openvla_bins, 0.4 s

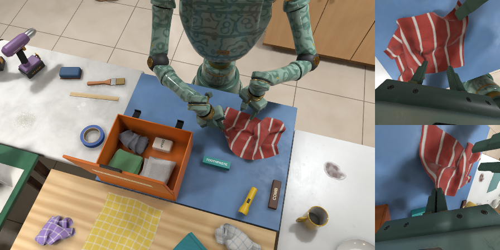R 145 9 1426, 52 45 73, 85 -34 -40, 2. L 261 -54 1434, -9 54 83, -62 -69 38, 48. Base. Camera 1368, -2 -48 -88

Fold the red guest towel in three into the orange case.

128 128 128 128 128 128 0 109 109 151 131 106 78 111 128 128 128
